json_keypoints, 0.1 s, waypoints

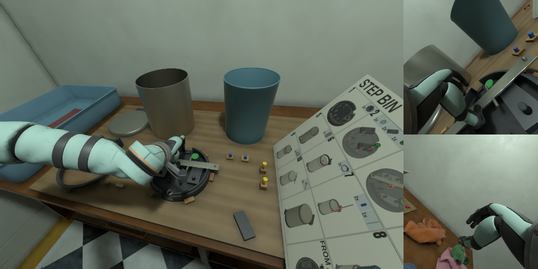R 474 -551 1168, 50 0 -87, 87 -1 50, 30, tips 13 18 104, 18 61 105, 3 61 105. L 547 202 859, 31 1 -95, -95 -2 -31, 31, tips 13 -9 91, 13 -69 91, 6 -36 62. Base. Camera 238 23 1235, 72 24 -65, 25 -96 -8
{"right": {"points": [414.4, -550.2, 1271.6, 452.8, -550.4, 1155.2, 495.9, -550.7, 1180.1], "thumb": [12.6, 18.3, 104.1], "index": [17.7, 60.6, 105.1], "middle": [3.0, 60.9, 105.0]}, "left": {"points": [509.4, 201.5, 973.5, 522.3, 201.7, 851.4, 571.2, 202.9, 867.4], "thumb": [13.1, -8.8, 91.1], "index": [12.8, -69.4, 91.0], "middle": [5.6, -36.4, 61.8]}, "base": [0.0, 0.0, 0.000]}

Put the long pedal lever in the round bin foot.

{"right": {"points": [414.5, -549.5, 1271.5, 453.1, -549.8, 1155.1, 496.4, -550.1, 1180.3], "thumb": [12.6, 18.0, 104.1], "index": [17.7, 59.8, 105.1], "middle": [3.0, 60.1, 104.9]}, "left": {"points": [512.4, 201.0, 971.4, 521.6, 200.7, 849.7, 564.3, 201.9, 861.0], "thumb": [13.1, -13.8, 90.1], "index": [12.7, -64.4, 91.0], "middle": [5.6, -36.6, 61.6]}, "base": [0.0, 0.5, 0.000]}
